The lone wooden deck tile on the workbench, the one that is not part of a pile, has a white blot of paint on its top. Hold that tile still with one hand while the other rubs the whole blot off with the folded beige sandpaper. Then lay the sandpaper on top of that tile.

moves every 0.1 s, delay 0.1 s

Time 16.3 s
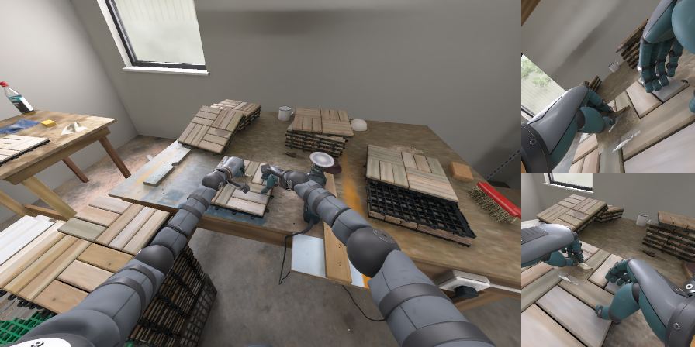C541 R501624380451586517510486599056t515511624i521582625m504582626r487583621l472585609e546573286 L477623396512585552468553421000t515459625i522449626m505453624r488453622l472451609e439597291

L511500491
L516500499
Rt498500500r500501501 L510500506
L499500510
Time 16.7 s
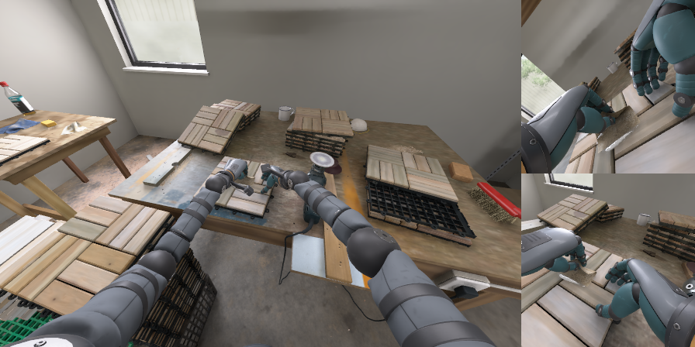C541 R501624380451586516510487599055t514512625i521582625m504582626r487584621l472585609e546573286 L481623394512585552468553421000t515459625i522449626m505453624r488453622l472451609e441600289

Rr500500501 L494498511
L498495511
Rt498500499 L502491513
L505488516
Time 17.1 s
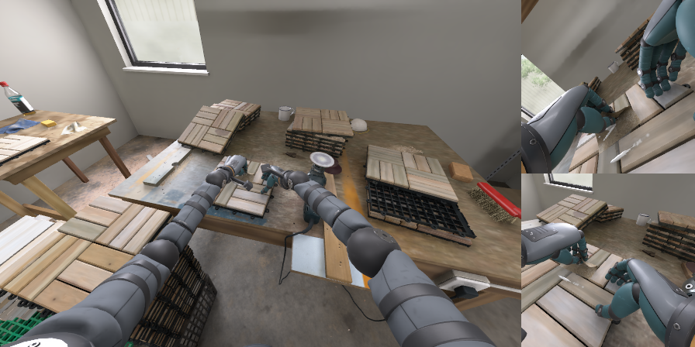C541 R502624380451586517510487599055t515512625i521582625m504582626r487583622l472585609e547573286 L480622400512585552469552421000t515459625i522449626m505453624r488453622l472451609e442596293

Rr499501500 L505485517
Rt498500500r499501500 L505481517
L504491513
L502513506
